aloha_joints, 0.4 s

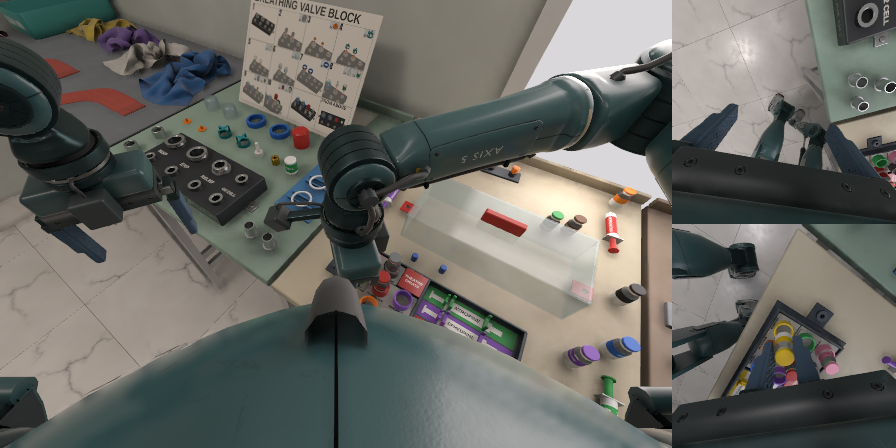R joints 94 19 -98 123 -90 82 3, 298 -16 938, 0 0 -100, 98 18 0, 23. L joints 100 72 -92 133 98 -94 85, 325 269 998, -1 0 -100, 41 -91 -1, 110. Torso joints 391. Base. Head 0 52. Camera 105 0 1312, 62 0 -79, 0 -100 0
[1.746, 1.261, -1.605, 2.313, 1.706, -1.642, 1.476, 1.00, 1.645, 0.333, -1.707, 2.147, -1.575, 1.434, 0.059, 0.21, 0.391, 0.000, 0.000, 0.000, 0.000, 0.907]

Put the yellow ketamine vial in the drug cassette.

[1.746, 1.262, -1.606, 2.313, 1.705, -1.641, 1.476, 1.00, 1.626, 0.332, -1.726, 2.145, -1.604, 1.420, 0.064, 0.16, 0.391, 0.000, 0.000, 0.000, 0.000, 0.905]
